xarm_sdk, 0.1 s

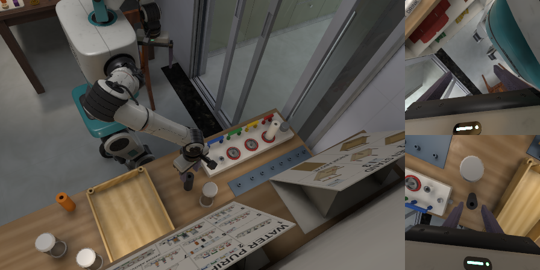R 130 -552 145, 0 1 -100, -98 -21 0, 55. L 242 -39 228, 0 0 -100, -84 54 -1, 128. Base. Camera -140 -915 1164, 34 41 -85, 85 -52 9
right.set_servo_cartesian([129.9, -551.6, 145.4, -179.9, 0.4, -77.9])
right.set_gripper_position(366)
left.set_servo_cartesian([241.7, -39.1, 227.9, -179.7, 0.0, -122.4])
left.set_gripper_position(850)
base.move(0.0, 0.0, 0.0)

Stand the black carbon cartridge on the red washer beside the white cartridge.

right.set_servo_cartesian([130.5, -551.6, 141.0, -179.9, 0.4, -77.9])
base.move(-0.1, 0.0, 0.0)
